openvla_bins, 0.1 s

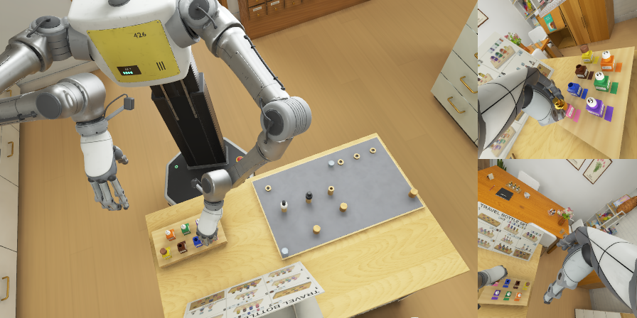R -279 55 833, 13 50 86, 5 86 -51, 104, tips 9 -10 133, 25 112 135, 7 113 135, -11 113 131. L -100 265 1219, 13 50 85, 36 -83 43, 15, tips 16 -33 134, 25 -67 136, 6 -63 134, -11 -45 62. Base. Camera 1253, -13 -50 -86

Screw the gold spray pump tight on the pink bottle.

128 128 128 128 128 128 255 128 128 128 128 128 128 128 128 128 128 128 128 128 128 128 133 149 165 2 128 128 128 128 128 128 128 128 128 128 128 128 128 128 128
